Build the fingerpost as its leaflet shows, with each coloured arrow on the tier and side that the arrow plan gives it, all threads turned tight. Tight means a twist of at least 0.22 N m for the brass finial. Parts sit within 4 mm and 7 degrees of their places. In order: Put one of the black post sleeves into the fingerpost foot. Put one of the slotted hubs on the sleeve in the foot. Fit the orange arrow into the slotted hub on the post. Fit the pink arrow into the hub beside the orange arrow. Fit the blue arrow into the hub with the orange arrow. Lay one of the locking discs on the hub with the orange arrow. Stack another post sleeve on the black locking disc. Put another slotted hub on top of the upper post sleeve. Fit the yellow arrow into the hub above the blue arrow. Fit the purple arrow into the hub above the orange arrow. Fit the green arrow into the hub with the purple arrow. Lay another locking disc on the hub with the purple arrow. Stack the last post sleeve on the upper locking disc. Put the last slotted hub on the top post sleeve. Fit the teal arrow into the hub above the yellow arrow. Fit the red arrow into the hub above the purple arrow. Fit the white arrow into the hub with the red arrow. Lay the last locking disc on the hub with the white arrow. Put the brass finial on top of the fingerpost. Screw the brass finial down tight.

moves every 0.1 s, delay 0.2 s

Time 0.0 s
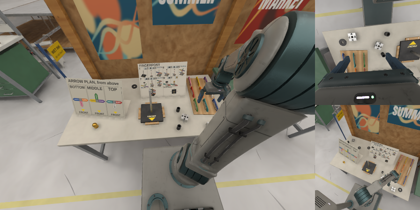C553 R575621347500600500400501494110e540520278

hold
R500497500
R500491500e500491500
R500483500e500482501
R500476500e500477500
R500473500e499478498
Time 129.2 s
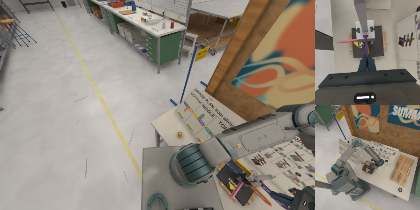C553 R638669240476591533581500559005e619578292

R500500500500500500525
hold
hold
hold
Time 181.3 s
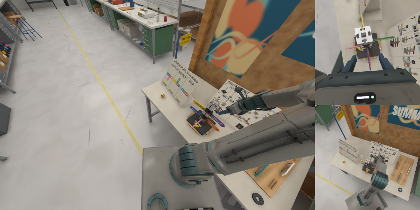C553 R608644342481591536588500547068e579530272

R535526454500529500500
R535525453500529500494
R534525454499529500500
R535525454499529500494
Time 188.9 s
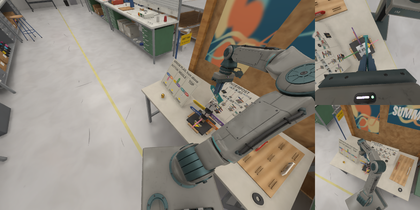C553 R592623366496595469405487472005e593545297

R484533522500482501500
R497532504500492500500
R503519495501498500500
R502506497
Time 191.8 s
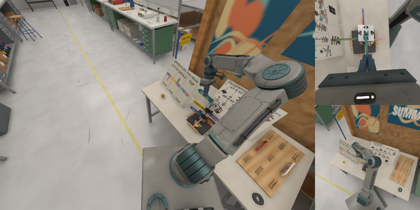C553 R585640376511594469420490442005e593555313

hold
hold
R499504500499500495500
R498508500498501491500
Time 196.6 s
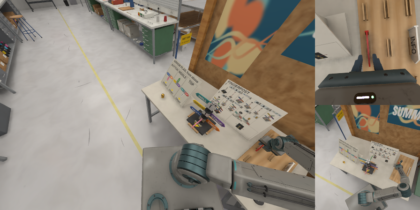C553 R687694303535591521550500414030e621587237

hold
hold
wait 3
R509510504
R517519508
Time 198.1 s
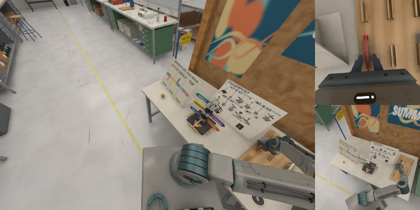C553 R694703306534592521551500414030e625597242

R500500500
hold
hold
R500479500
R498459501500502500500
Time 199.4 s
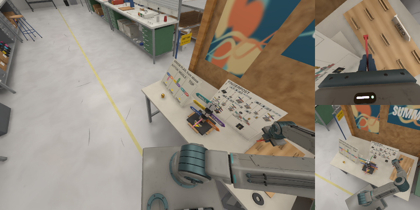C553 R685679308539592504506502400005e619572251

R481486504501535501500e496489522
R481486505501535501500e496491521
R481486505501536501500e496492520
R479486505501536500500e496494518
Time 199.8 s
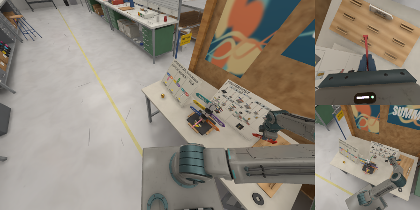C553 R676672310534593484450504414005e617567260

R479486505500535500500e497495516
R479486506500535500500
R479487507501535500500
R479487507501535500500
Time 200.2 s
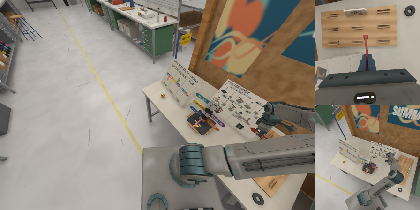C553 R667667312522593471414505450005e615563268

R479487506501535499500e497496508
R480486507501535499500
R479487508501535499500
R479487509500536499500
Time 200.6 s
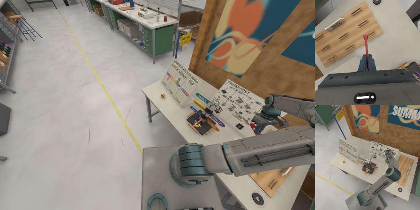C553 R659661315507594465400507499005e613561273

R479487509500536499500e495494504
R479487508500535499500e494493500
R479487508500535499500e493491499
R479487509500535499500
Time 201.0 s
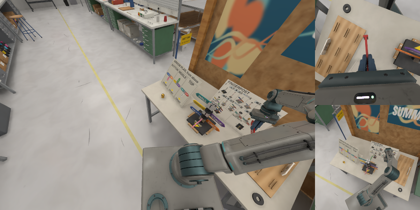C553 R650656319491594467413508549005e611558276

R479488510500535499500
R479488510500535499500
R480487510499535499500
R480487510499535499500e487486496
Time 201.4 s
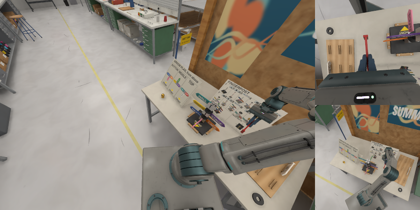C553 R641651323478594476448510585005e607553276

R480488510499535499500e486485495
R481488510499535499500e483483496
R481487510499536499500e481482497
R481487511499536500500
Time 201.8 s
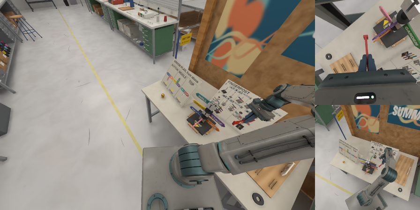C553 R633646326471595487490511599005e601547275

R481487510499535500500
R480487511498535500500
R475486514498535500500
R471486518498533500500e469481502
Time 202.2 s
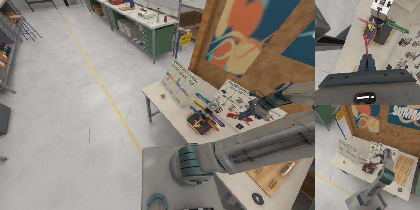C553 R624640332469595503546512588005e592539274

R469492523499523500500
R472500525500512500500
R482503518
hold
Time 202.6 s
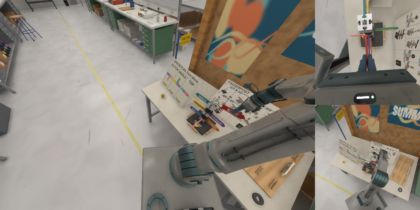C553 R613635339474595514580514559005e580531276

hold
R501499499
hold
hold
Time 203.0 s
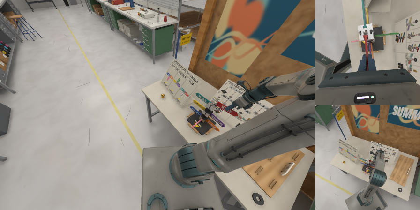C553 R608636344474595515582513556005e579531278

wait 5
R498502500
R497505500
R497505500
R498504501
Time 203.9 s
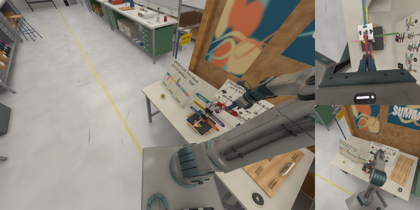C553 R609636343474595515582513556005e579531278

R499503501
R500503501
R501503502
R501503503
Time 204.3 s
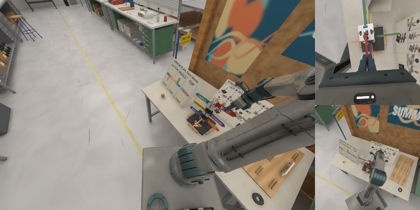C553 R607638344474595515582513556005e579531278

R501503503
R501501502
R501501501501501500500
R501502499502501499500
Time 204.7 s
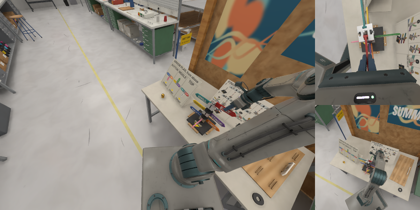C553 R608639344473595515581514556005e580532279

R500504499504501499500
R500504499506501498500
R500503499
R500501500501500499500
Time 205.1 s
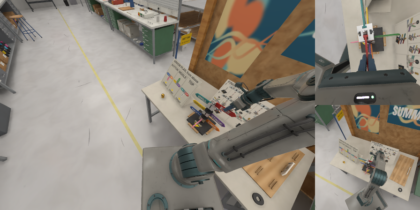C553 R608640344474595518582512556005e581532278

hold
hold
R500504499505500499500
R500508498509500499500
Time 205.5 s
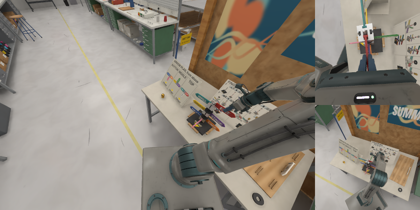C553 R608641344475594521582509557005e580531277

R500510498510500499500
R500510499507500499500
R499511500
R499511500e510506497
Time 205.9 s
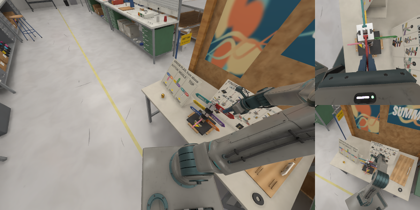C553 R608643344476593529582503557005e581532273

R500510500500499500500e510506498
R500507499
R500504500
hold
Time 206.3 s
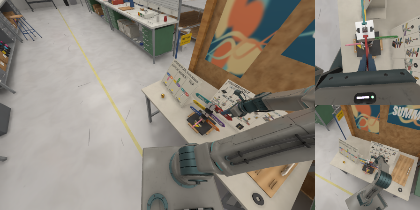C553 R607648343476591533581500558005e585534271

hold
R500501500499500500525
hold
hold
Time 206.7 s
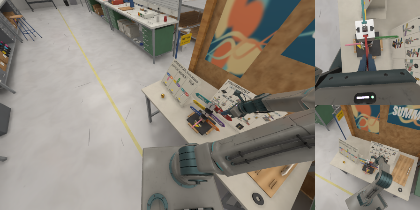C553 R607648344476591534581500558005e586535271

hold
hold
hold
R507482493
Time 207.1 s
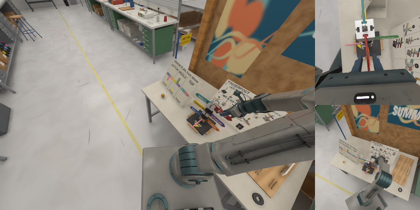C553 R607649343476591533581500558030e586535272

R516468486500501500500
R534476479500507499500
R551496476499514499500
R561513475497521499500e520512493
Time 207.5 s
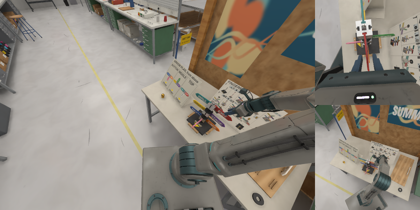C553 R612640340477591533582500557030e582532270

R562522475496527499500e524514496
R560526476496531499500e524516501
R559526478496531498500e522516506
R552523480496527499500
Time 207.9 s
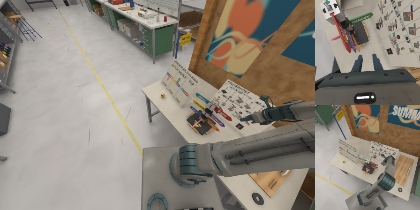C553 R633645330487593535594501533030e588536267

R541519483497522499500
R524511490498513499500
R509504497
hold
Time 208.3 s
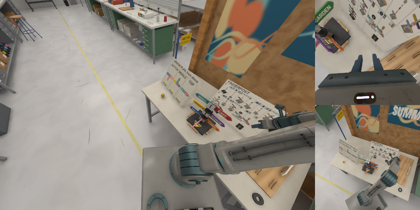C553 R656655321502595532600501492030e596542269

hold
hold
hold
B496500500
B484500500
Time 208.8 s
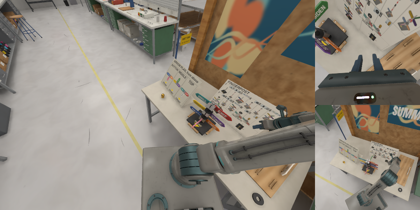C553 R657655321503595532600500490030e597543270

B468500499
B454500498
B447500497
B448500497
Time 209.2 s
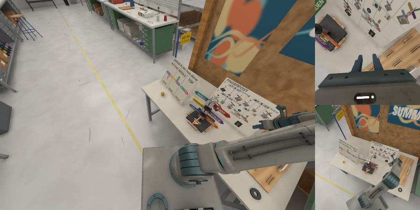C553 R657655321503595532600500491030e597543269

B456500498
B470500498
B487500499
hold
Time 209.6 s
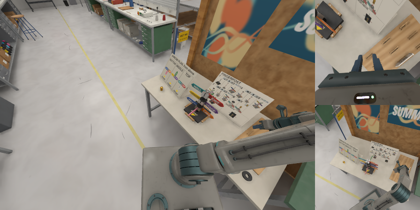C553 R657655321503595532600500490030e597543272

hold
hold
hold
hold
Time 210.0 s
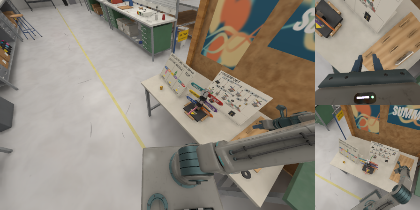C553 R657655321503595532600500491030e597543270

hold
R517508493499509500500
R534516486498518500500
R547524481497525501500
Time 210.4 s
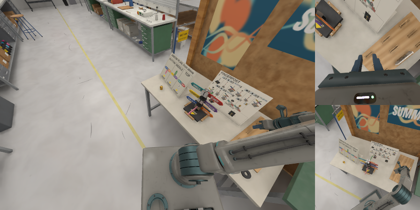C553 R657655321503595532600500491030e597543270

R551527478496528501500
R552529477496529502500
R553531477496530502500e527537516
R552532477497530502500
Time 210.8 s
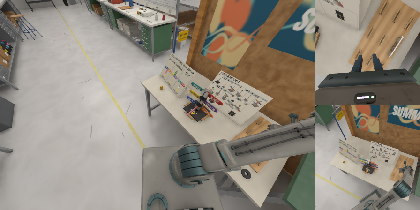C553 R674664314511596526591500459030e605551275

R551533478497529501500
R548536479497525501500
R544539482498519501500
R531539486499511500500
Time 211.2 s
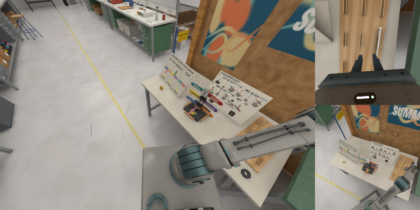C553 R696677304516597516566501425030e617568282

R517535492
R506522498500501499500
hold
hold
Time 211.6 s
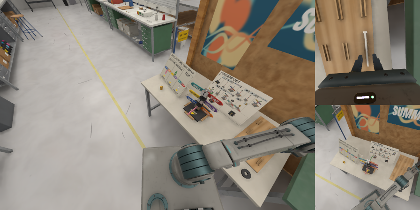C553 R710694298517598511552500414030e625589284

hold
hold
hold
hold
hold
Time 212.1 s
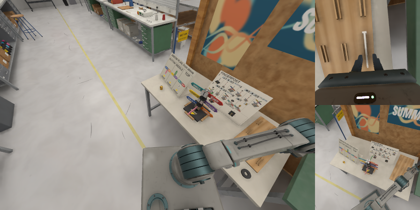C553 R710695298518598511552500414030e625591284

R503510504
R506520508
R507525508
R505520505
R502512502
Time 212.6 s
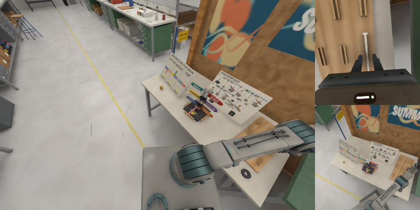C553 R711700300518598511551500414030e626596284

hold
hold
R500499500500500500470
hold
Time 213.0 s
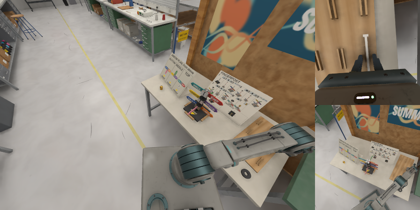C553 R712704301518598511552500414030e627602285

R500500500
hold
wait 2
R499479500
R498459501500497500500e495467496
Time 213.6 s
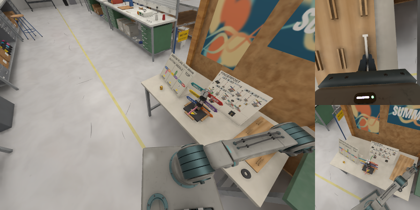C553 R713704301518598511552500414005e627602285

R492449503500486500500
R485457504499475501500
R484467506499468500500
R485476506499465500500
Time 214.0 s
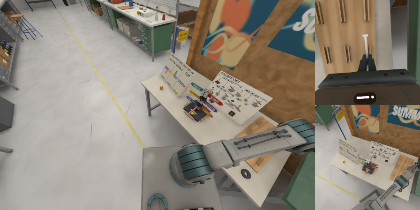C553 R712694301518598511555500416005e625591284

R486482504499464500500
R487484504500464500500
R487485504500464500500
R487485503499464500500e499495488
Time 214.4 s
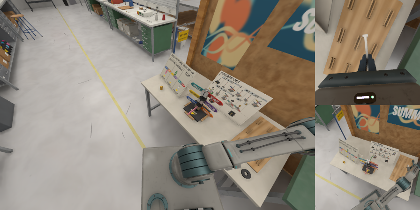C553 R706681304512598516587498450005e623581279

R487485504499464500500
R486486503499465500500
R486485504500465499500
R486485503500464499500
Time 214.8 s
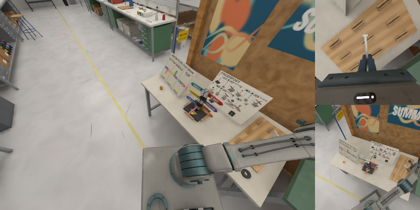C553 R699674305501598518600498507005e622578274

R487485503500464499500
R487486503500464500500
R487486503500465499500e498495494
R487486502500465499500
